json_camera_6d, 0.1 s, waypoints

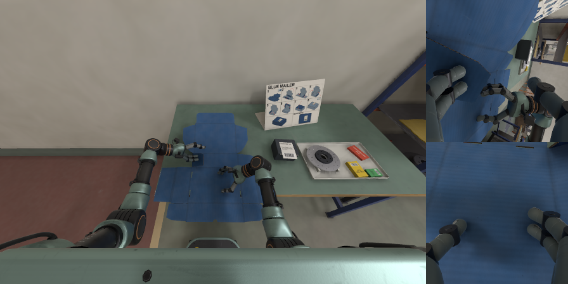R 51 210 757, -68 46 57, -9 -82 56, 80, tips 0 -49 145, 12 48 147, -12 48 146. L -75 58 765, 86 13 49, 45 -63 -63, 80, tips 0 49 145, 12 -48 147, -12 -48 147. Base. Head 0 52. Camera 1545, 0 -62 -78
{"right": {"position": [0.051, 0.210, 0.757], "rotation": [-0.731, -0.324, -0.600, -0.094, -0.824, 0.559], "gripper": 0.080, "thumb": [0.000, -0.049, 0.145], "index": [0.012, 0.048, 0.147], "middle": [-0.012, 0.048, 0.146]}, "left": {"position": [-0.075, 0.058, 0.765], "rotation": [-0.226, -0.768, 0.600, 0.451, -0.628, -0.634], "gripper": 0.080, "thumb": [0.000, 0.049, 0.145], "index": [0.012, -0.048, 0.147], "middle": [-0.012, -0.048, 0.147]}, "base": [0.000, 0.000, 0.000], "head": [0.000, 0.900]}

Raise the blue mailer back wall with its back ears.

{"right": {"position": [0.051, 0.219, 0.767], "rotation": [-0.737, -0.324, -0.594, -0.094, -0.821, 0.564], "gripper": 0.079, "thumb": [0.000, -0.045, 0.146], "index": [0.012, 0.047, 0.147], "middle": [-0.012, 0.054, 0.148]}, "left": {"position": [-0.044, 0.072, 0.792], "rotation": [-0.163, -0.780, 0.604, 0.419, -0.610, -0.673], "gripper": 0.080, "thumb": [0.000, 0.049, 0.145], "index": [0.012, -0.048, 0.147], "middle": [-0.012, -0.048, 0.147]}, "base": [0.000, 0.000, 0.000], "head": [-0.002, 0.899]}
